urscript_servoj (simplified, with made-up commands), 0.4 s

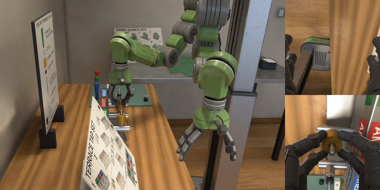R joints -49 30 12 73 115 154 149, 418 196 147, 0 0 -100, 97 26 0, 16, tips 19 -15 147, 18 16 146, -18 16 146, -18 -17 146. L joints 85 -21 83 53 115 154 -142, 115 596 188, 0 0 -100, 99 13 0, 126, tips 18 74 147, 18 -74 147, -18 -74 147, -18 74 147. Torso joints 762. Base. Camera 278 1280 648, 4 -92 -39, -100 -6 4
right: servoj([-0.8601, 0.5307, 0.2083, 1.2681, 2.0035, 2.6886, 2.6037])
right: rq_move(223)
right: set_thumb([0.019, -0.015, 0.147])
right: set_index([0.018, 0.016, 0.146])
right: set_middle([-0.018, 0.016, 0.146])
right: set_ring([-0.018, -0.017, 0.146])
left: servoj([1.4859, -0.3626, 1.4489, 0.9220, 2.0109, 2.6794, -2.4846])
left: rq_move(0)
left: set_thumb([0.018, 0.074, 0.147])
left: set_index([0.018, -0.074, 0.147])
left: set_middle([-0.018, -0.074, 0.147])
left: set_ring([-0.018, 0.074, 0.147])
set_torso([0.762])
set_base([0.000, 0.000, 0.0000])

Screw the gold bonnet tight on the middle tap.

right: servoj([-0.8597, 0.4937, 0.2891, 1.2259, 2.0103, 2.6828, 2.2113])
right: rq_move(195)
right: set_thumb([0.018, -0.023, 0.147])
right: set_index([0.018, 0.022, 0.147])
right: set_middle([-0.018, 0.023, 0.146])
right: set_ring([-0.018, -0.024, 0.147])
set_base([0.000, 0.000, 0.0001])
